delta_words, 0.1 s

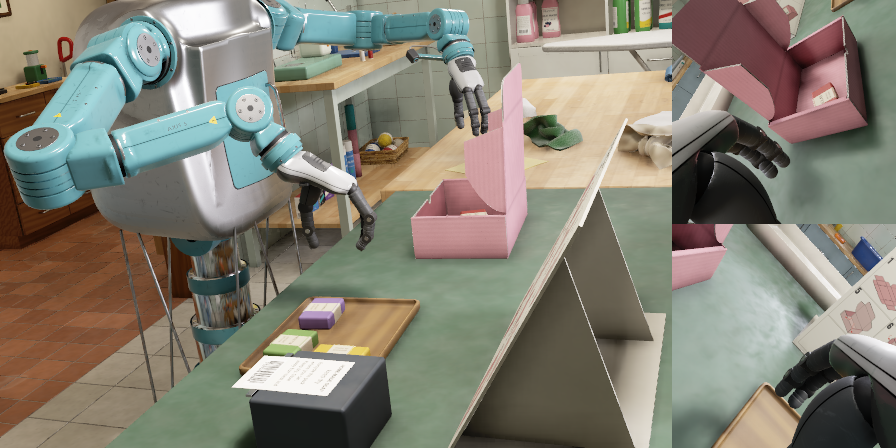R -47 390 1211, 0 100 0, 96 0 -27, 59, tips 15 10 125, 22 83 125, 4 84 126. L 227 358 1751, 0 100 0, -27 0 96, 73, tips 15 -3 125, 21 -91 125, 4 -91 125. Base. Camera 501, -4 29 96, 99 13 0

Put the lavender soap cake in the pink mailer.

R left 30 near 30 cw 1 open 1t500500500i500500500m500500500 L right 0 tipaway 0 close 1t500499500i500500500m500500500 B500500500
